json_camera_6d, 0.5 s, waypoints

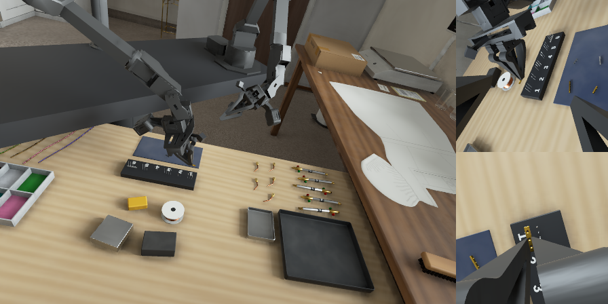R -107 26 712, 9 79 60, -9 61 -79, 3. L -4 -107 774, -75 59 -30, -29 11 95, 66. Camera 558, 21 -75 -63
{"right": {"position": [-0.107, 0.026, 0.712], "rotation": [0.992, -0.019, -0.128, -0.090, 0.608, -0.789], "gripper": 0.003}, "left": {"position": [-0.004, -0.107, 0.774], "rotation": [-0.593, -0.801, -0.083, -0.286, 0.114, 0.951], "gripper": 0.066}}

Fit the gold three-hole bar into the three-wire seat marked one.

{"right": {"position": [-0.108, 0.029, 0.716], "rotation": [0.994, -0.045, -0.098, -0.052, 0.596, -0.801], "gripper": 0.000}, "left": {"position": [-0.004, -0.107, 0.774], "rotation": [-0.593, -0.801, -0.083, -0.286, 0.114, 0.951], "gripper": 0.066}}
